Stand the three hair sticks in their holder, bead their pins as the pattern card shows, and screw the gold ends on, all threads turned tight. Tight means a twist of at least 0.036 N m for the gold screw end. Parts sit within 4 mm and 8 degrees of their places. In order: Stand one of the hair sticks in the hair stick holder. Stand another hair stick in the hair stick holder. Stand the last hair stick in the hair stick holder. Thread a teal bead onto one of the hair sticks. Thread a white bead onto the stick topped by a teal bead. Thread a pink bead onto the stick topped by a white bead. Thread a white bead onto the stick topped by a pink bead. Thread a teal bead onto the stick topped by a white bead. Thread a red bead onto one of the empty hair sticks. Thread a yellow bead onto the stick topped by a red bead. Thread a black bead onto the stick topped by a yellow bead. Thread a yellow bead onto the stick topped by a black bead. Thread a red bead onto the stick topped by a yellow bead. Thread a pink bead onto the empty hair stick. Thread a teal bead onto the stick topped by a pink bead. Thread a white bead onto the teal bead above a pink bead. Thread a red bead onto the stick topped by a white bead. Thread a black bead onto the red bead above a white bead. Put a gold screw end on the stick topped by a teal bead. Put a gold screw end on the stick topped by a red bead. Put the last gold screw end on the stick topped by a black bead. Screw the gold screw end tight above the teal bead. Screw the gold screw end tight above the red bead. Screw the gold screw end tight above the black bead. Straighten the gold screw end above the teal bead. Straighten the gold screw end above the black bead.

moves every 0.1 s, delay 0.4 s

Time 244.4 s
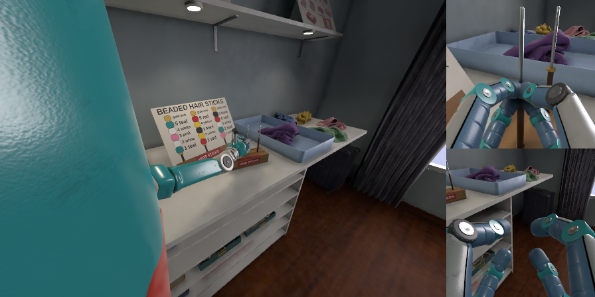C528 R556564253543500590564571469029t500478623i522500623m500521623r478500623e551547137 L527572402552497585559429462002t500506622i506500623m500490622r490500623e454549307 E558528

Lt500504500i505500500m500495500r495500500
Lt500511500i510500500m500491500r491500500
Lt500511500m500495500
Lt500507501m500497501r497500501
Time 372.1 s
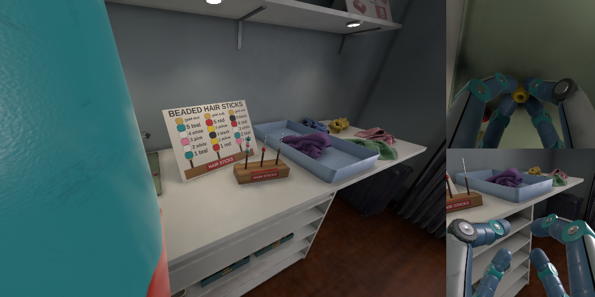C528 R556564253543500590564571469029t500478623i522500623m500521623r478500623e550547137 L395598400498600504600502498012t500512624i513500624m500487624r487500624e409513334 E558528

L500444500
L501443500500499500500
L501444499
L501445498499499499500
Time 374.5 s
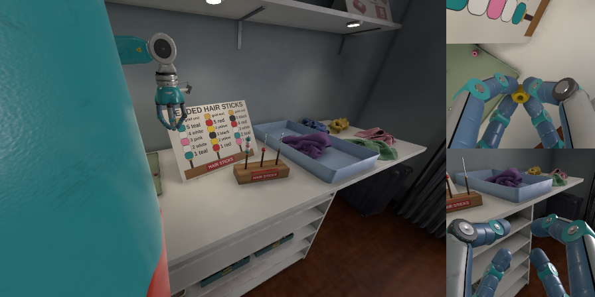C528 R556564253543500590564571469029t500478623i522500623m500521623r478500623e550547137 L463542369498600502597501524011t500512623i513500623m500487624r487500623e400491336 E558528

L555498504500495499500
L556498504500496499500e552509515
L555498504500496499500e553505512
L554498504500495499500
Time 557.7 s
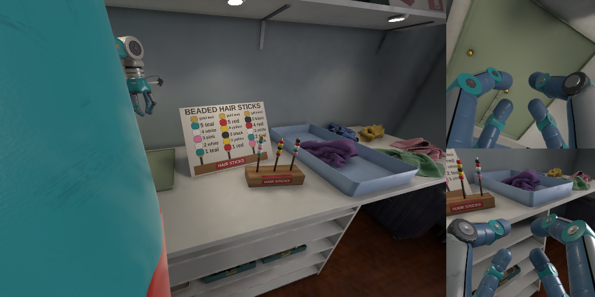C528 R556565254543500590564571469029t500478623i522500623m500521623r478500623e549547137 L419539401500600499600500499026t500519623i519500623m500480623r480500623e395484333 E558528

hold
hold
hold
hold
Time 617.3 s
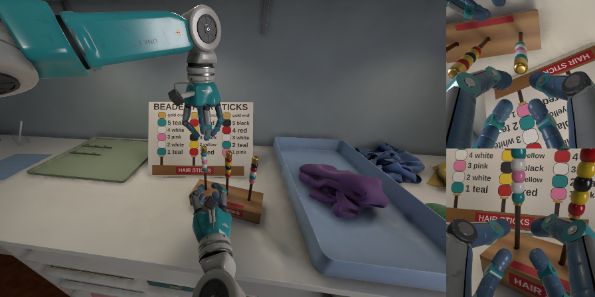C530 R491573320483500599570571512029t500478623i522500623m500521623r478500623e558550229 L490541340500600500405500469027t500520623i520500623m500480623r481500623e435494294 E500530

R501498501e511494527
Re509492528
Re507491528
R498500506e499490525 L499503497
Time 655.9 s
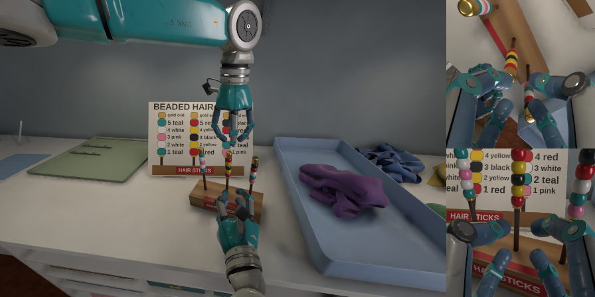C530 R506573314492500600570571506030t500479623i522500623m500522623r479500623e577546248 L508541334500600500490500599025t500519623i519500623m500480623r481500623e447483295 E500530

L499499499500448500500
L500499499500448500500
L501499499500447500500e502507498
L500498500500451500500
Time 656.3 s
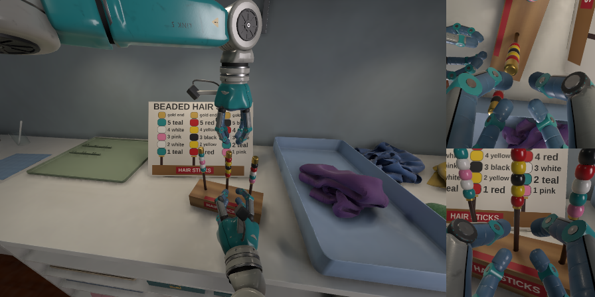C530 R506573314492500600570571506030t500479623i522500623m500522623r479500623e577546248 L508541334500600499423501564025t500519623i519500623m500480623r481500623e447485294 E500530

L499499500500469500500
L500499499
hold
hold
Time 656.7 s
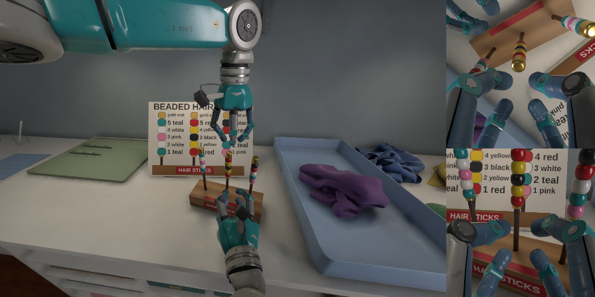C530 R506573314492500600570571506030t500479623i522500623m500522623r479500623e577546248 L508541334500600499400500492025t500519623i519500623m500480623r481500623e447487294 E500530

R496502511 L498506495
R493505522 L495514491
R493504526 L495516493
R495503523 L497514496
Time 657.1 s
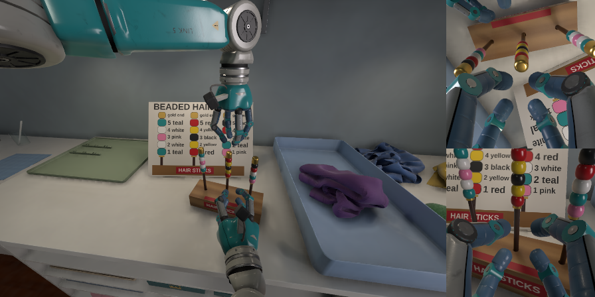C530 R506573314492500600570571506030t500479623i522500623m500522623r479500623e577546248 L508541334500600499403500475025t500519623i519500623m500480623r481500623e447487294 E500530

R497500521 L500513497
R498499518 L500512498
R499498511 L499507499
hold
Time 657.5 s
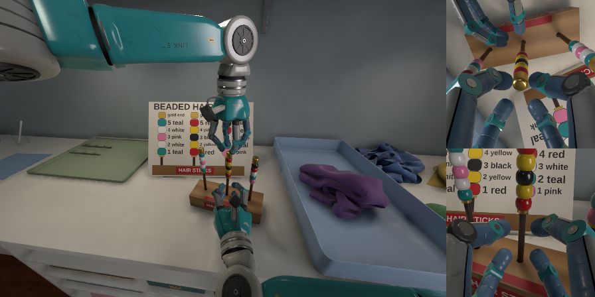C530 R504575323492500600571571506030t500479623i522500623m500522623r479500623e572544251 L507547331500600499403500475025t500519623i519500623m500480623r481500623e445491293 E500530

R500499500
R500499499
hold
hold
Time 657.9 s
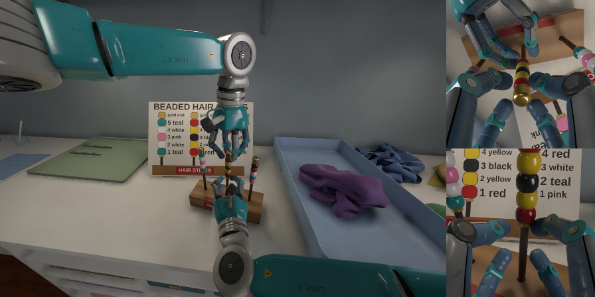C530 R503575329492500600571571506030t500479623i522500623m500522623r479500623e569542254 L506552331500600499403500475025t500519623i519500623m500480623r481500623e445493293 E500530

hold
Lt500499500m500502499
L500499500t500495500i496500500m500506499r505500500
L500499501m500505500
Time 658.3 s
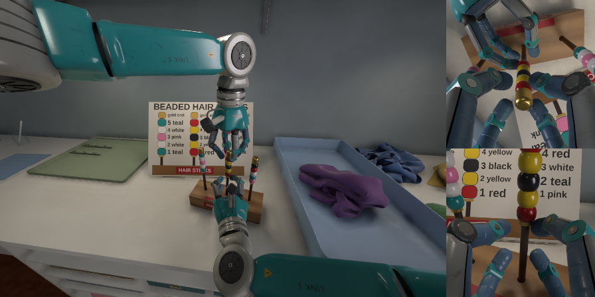C530 R503575329492500600571571506030t500479623i522500623m500522623r479500623e568542254 L506552331500600499403500475025t500519623i519500623m500480623r481500623e445493293 E500530

Lt500495500i496500500m500504500
Lt500499500i499500500m500501500r501500500
Lt500496498i494500497m500506497r506500497
L499499499t500499500i497500500m500502500r502500500
L499499500t500497499i497500499m500504499r504500499
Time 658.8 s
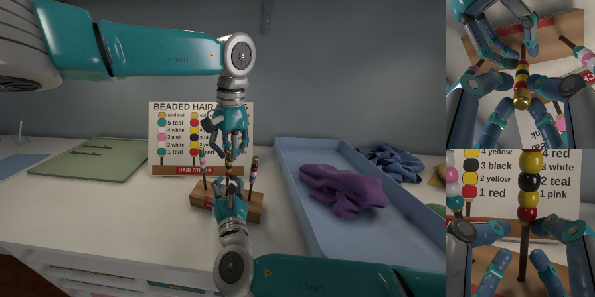C530 R503575329492500600571571506030t500479623i522500623m500522623r479500623e568542254 L506552331500600499403500475018t500516623i517500623m500484623r483500623e445493293 E500530

L498499501t500495497i494500497m500508496r508500496
L498499501t500494497i493500496
L497499501i493500496m500509495r508500496
Lt500494498i493500497m500508496
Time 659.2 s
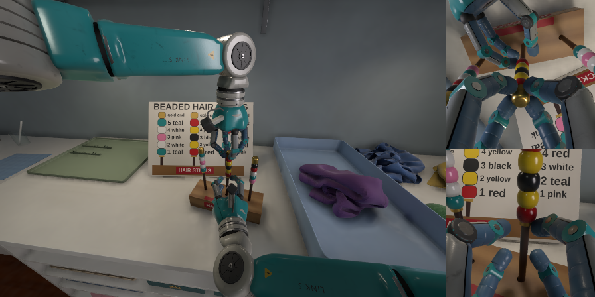C530 R503575329492500600571571506030t500479623i522500623m500522623r479500623e568542254 L506552331500600499403500475013t500513623i513500622m500487622r486500622e445493293 E500530

hold
L500498499
hold
Rt500503500i496500500m500496500r504500500
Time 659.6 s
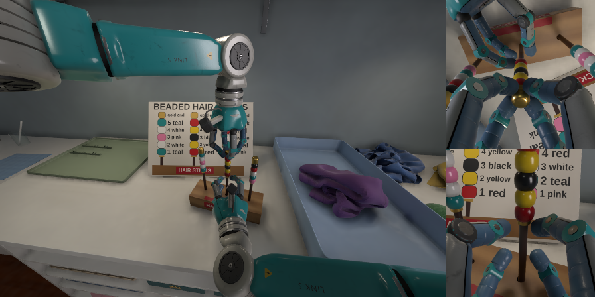C530 R503575329492500600571571506030t500479623i522500623m500522623r479500623e568542254 L505552332500600499403500475011t500512622i512500621m500488622r488500622e444493293 E500530

R500498500t500504500r505500500
R501498501t500504500i495500500m500495500r505500500
Rt500504500i495500500m500495500r505500500
Rt500504500i495500500m500495500r505500500
R500499499t500504500i495500500m500495500r505500500
Rt500504500i495500500m500495500r505500500
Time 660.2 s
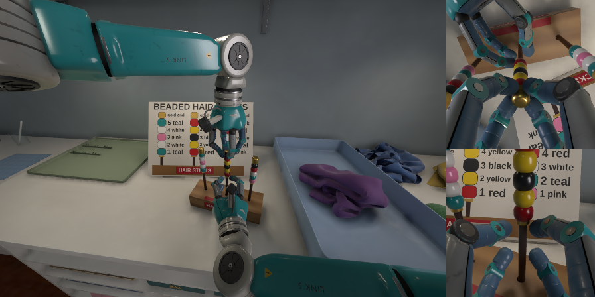C530 R503575329492500600571571506025t500481623i519500623m500520623r481500623e568542254 L505552332500600499403500475011t500512623i512500622m500488622r488500622e444493293 E500530

Rt500504500i495500500m500495500
Rt500504500i500500499m500500499r500500499
Rt500504498i492500496m500492496r509500496
Rt500512492i479500487m500479487r522500486
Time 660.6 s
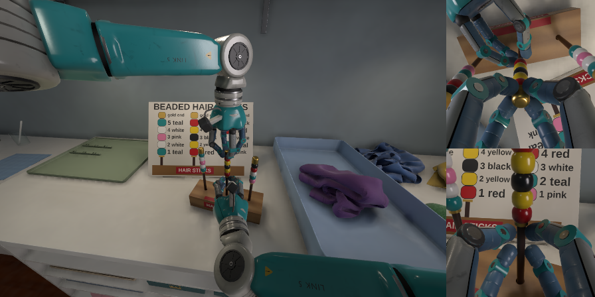C530 R503575330492500600571571506015t500486623i514500623m500514623r486500623e569542255 L505552332500600499403500475011t500512623i512500622m500488622r488500622e444493293 E500530

Rt500520486i469500477m500469477r531500477 L500499499500503500500
Rt500518487i471500478r529500477 L500499499501522500500
Rt500518487i470500476m500471476r530500475 L500499500501544500500
Rm500470476r531500475 L500498500500555500500
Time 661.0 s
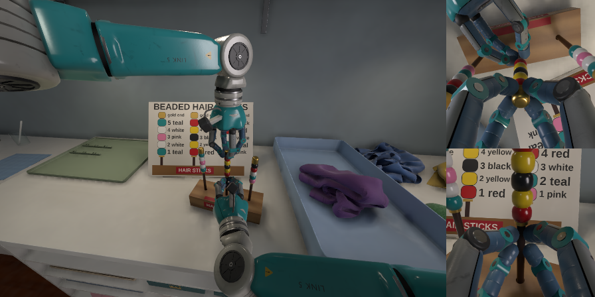C530 R503575330492500600571571506009t500489623i512500623m500512623r489500623e569542255 L505552332500600499403500475011t500512623i512500622m500488622r488500622e444493293 E500530

L500498499500556500500t500494496i492500496
L500498499500556500500t500493496m500509496r508500496
L500499499500557500500
L500498499500557500500
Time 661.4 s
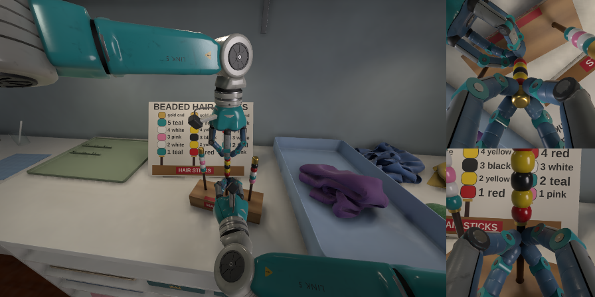C530 R503575330492500600571571506004t500492621i510500622m500510622r491500622e569542255 L505552332500600500401500517010t500512623i512500622m500488622r488500622e444492293 E500530

L500498499500556500500
L500499499500556499500
L500499499500556499500
L500498499501556500500
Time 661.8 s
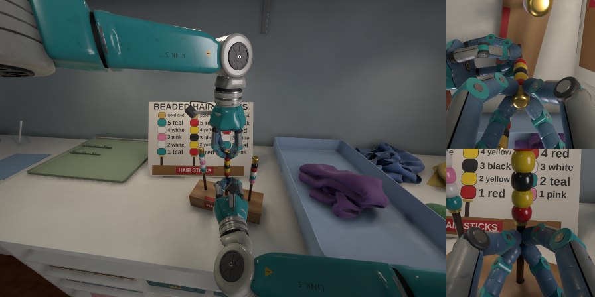C530 R503575330492500600570571506004t500492621i510500622m500509622r491500622e569542255 L505552332500600499447501585010t500512622i512500622m500488622r488500622e444490294 E500530

L501498499501556500500
L501498499500557500500
L500498499500557500500
L500498499500556500500
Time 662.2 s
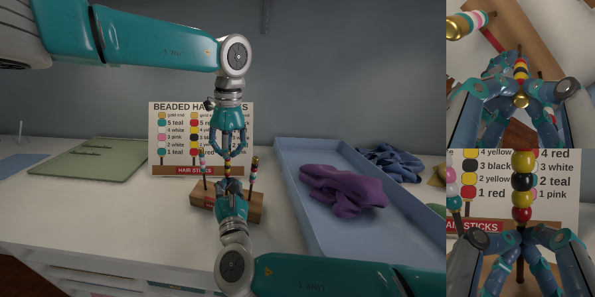C530 R503575330492500600571571506004t500492621i510500622m500509622r491500622e569542255 L505552332501600499526501597010t500512622i512500622m500488622r488500622e444488294 E500530

L500498499500556500500
L500498500500556499500e500501500
L500498500500556499500
L500499499500556500500
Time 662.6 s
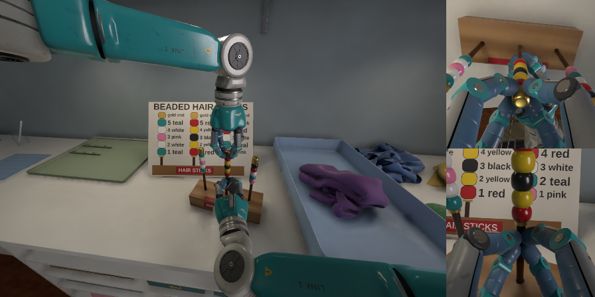C530 R503575330492500600570571506004t500492621i510500622m500509622r491500622e569542255 L505552332500600499589500545010t500512622i512500622m500488622r488500622e444487295 E500530

L500498499501556500500
L501498499500556500500
L500498499500556500500
L500498499500556500500
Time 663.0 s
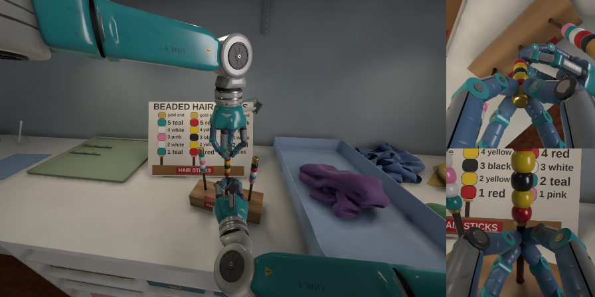C530 R503575330492500600571571506004t500492621i510500622m500509622r491500622e569542255 L505552332500600499593499464010t500512622i512500622m500488622r488500622e444486295 E500530

L500498499500555500500
L500498499500556500500
L500498499500557500500
L500498500500557499500
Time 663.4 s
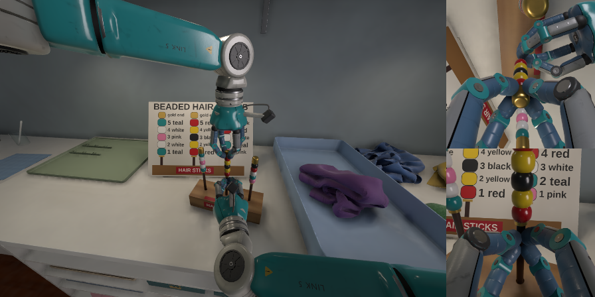C530 R503575330492500600571571506004t500492621i510500622m500509622r491500622e569542255 L505552332500600499537499407010t500512622i512500622m500488622r488500622e445485295 E500530

L500498500500552499500
L500498499500532500500
L500498499500513500500
Lt500495498i494500497m499508497r506500498
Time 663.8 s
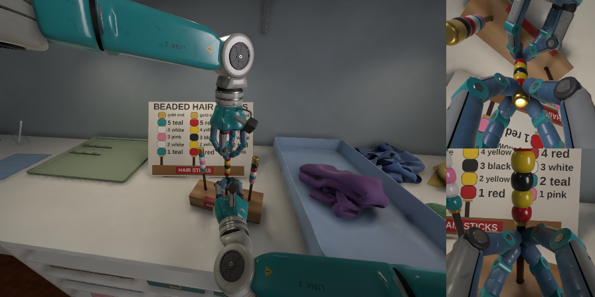C530 R503575330492500600571571506004t500492621i510500622m500509622r491500622e569542255 L505552332500600499456499410010t500512622i512500622m500488622r488500622e445484295 E500530

Lt500496498i495500497m499506497r505500498
Lt500497499i496500499m499505498r504500499
L500498499t500499499i499500499m500502499r501500499
L500497499500496500500t500501500i501500500m500499500r500500499
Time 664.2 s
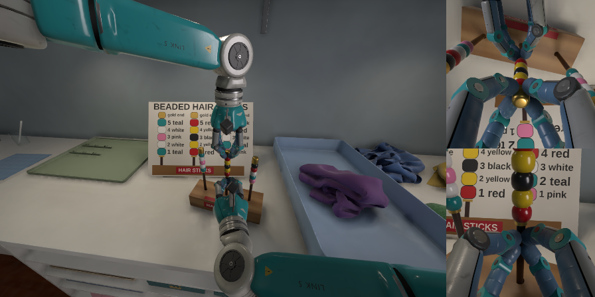C530 R503575330492500600570571506004t500492621i510500622m500509622r491500622e569542255 L505552332500600499424500435010t500512622i512500622m500488622r488500622e444483295 E500530

L500497499500477500500t500502500i502500500m500498500r498500500
L500498499500456501500t500503500i503500500m500497500r497500500
L500498499500446501500t500503500i504500500m500496500r496500500e501505499
L500499499500444500500
L500499499500444500500t500503500m500496500
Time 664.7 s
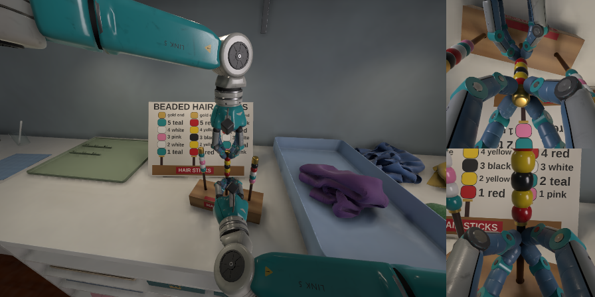C530 R503575330492500600571571506004t500492621i510500622m500509622r491500622e569542255 L505552332500600499428500430013t500514623i513500622m500487623r486500622e444483295 E500530

L500499500500444500500i502500501r498500501
L500499499500444500500t500502500i502500501
L500499499500444500500
L500498499500444500500t500501500r499500500
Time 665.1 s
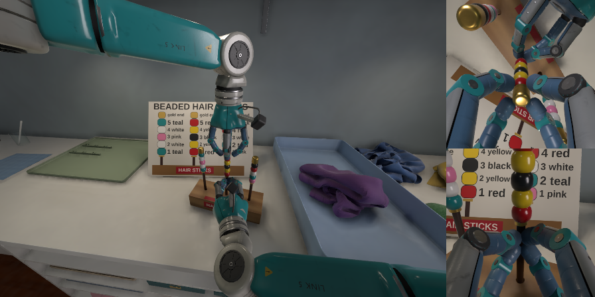C530 R503575330492500600571571506004t500492621i510500622m500509622r491500622e569542255 L505551332500600499499499400020t500517623i517500622m500483623r483500622e444485295 E500530

L500499499500444500500i501500500
L500499499500444500500
L500499499500445500500
L500498499500444500500
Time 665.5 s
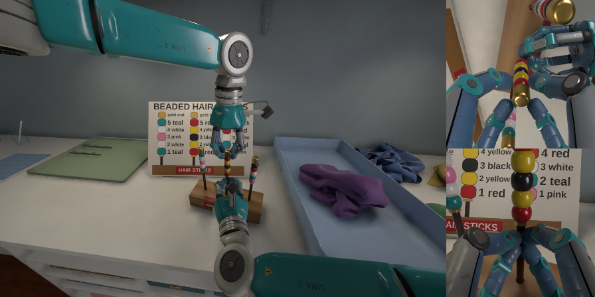C530 R503575330492500600571571506004t500492621i510500622m500509622r491500622e569542255 L505551332500600499573499432025t500519623i519500623m500481623r481500623e444485295 E500530

L500498499500444500500
L500498499500444501500
L500499499500444501500e500506498
L500499499500444500500
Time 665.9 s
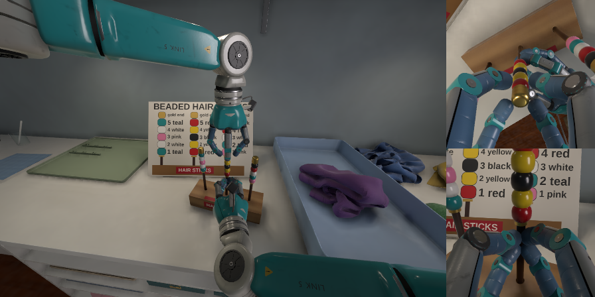C530 R503575330492500600571571506004t500492621i510500622m500509622r491500622e569542255 L505551332501600499600499507025t500519623i519500623m500481623r481500623e444486295 E500530

L500499499500444500500
L499498499500444500500
L500499499500444500500
L500499499500445500500
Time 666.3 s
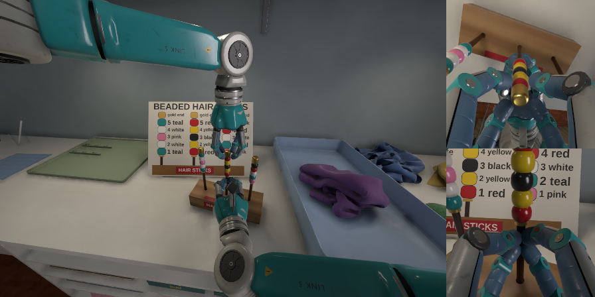C530 R503575330492500600571571506004t500492621i510500622m500509622r491500622e569542255 L505551332501600499562500579025t500519623i519500623m500481623r481500623e444487294 E500530

L500499499500445500500
L500498499500444500500
L500498499500444500500
L500499499500445500500
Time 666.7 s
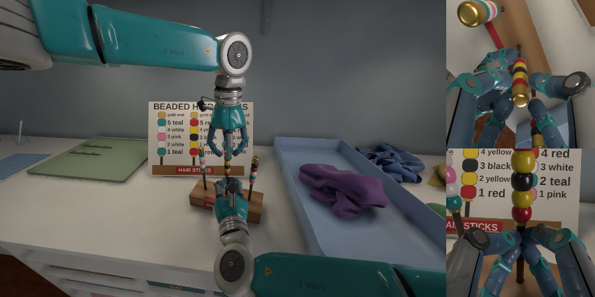C530 R503575330492500600571571506004t500492621i510500622m500509622r491500622e569542255 L505551332501600500484501599025t500519623i519500623m500481623r481500623e443488294 E500530

L500499499500444500500e502508498
L500499499500444500500
L500499499500448500500
L500498499500467500500
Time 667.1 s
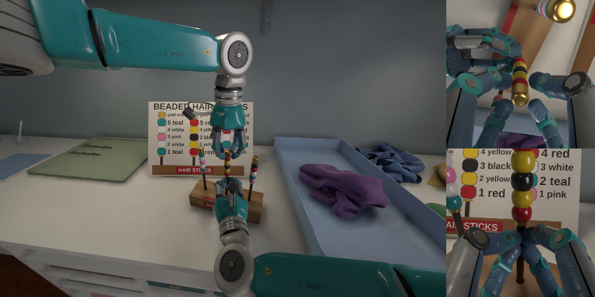C530 R503575330492500600571571506004t500492621i510500622m500509622r491500622e569542255 L505551332501600500416501555025t500519623i519500623m500481623r481500623e443490294 E500530

L500498499
hold
L500499499500500500500
hold
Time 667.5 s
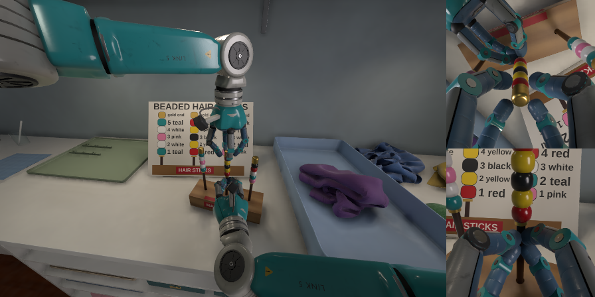C530 R503575330492500600571571506004t500492621i510500622m500509622r491500622e569542255 L505551332500600500402500482025t500519623i519500623m500481623r481500623e444492293 E500530

Ri470499475m500470475 Lt500496500i496500500m500504500r504500500
Li495500500r505500500
L500499499t500496500m500504500r505500500
Lt500499500i499500500m500501500r501500500
L500499499500504500500t500496498i494500497m500506497r506500497
L500499499500523500500t500497500i498500500m500503500r502500500
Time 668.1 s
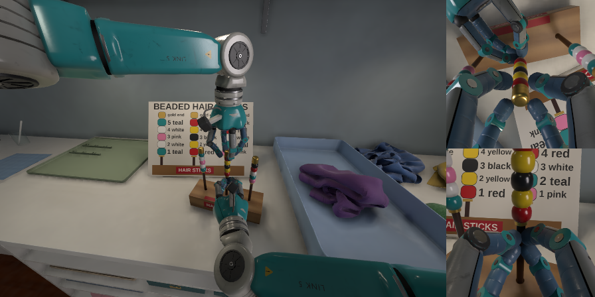C530 R503575330492500600571571506004t500492621i510500622m500509622r491500622e569542255 L505551332500600500403500477022t500518623i518500623m500482623r482500623e444493293 E500530

L500498499500544500500t500498500i496500499m500503499r504500499
L500498500500554500500t500496498i492500497m500507497r508500496
L500499499500556500500t500495497i490500495m500509495r510500495
L500499499500556500500i491500495
